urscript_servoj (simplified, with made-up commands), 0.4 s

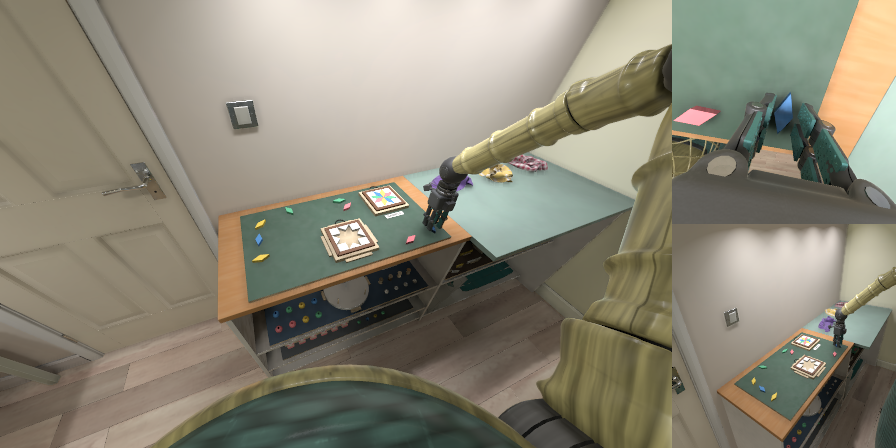R joints 137 36 3 99 -44 -42 4, 723 -484 45, 0 0 -100, 14 -99 0, 32. Torso joints 588. Base. Camera 133 -13 642, 73 -10 -68, -14 -99 0
servoj([2.3871, 0.6312, 0.0513, 1.7284, -0.7713, -0.7281, 0.0641])
rq_move(182)
set_torso([0.588])
set_base([0.000, 0.000, 0.0000])

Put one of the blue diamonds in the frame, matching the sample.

servoj([2.3702, 0.6291, 0.0514, 1.7255, -0.7727, -0.7124, 0.0653])
set_base([0.000, 0.000, 0.0002])
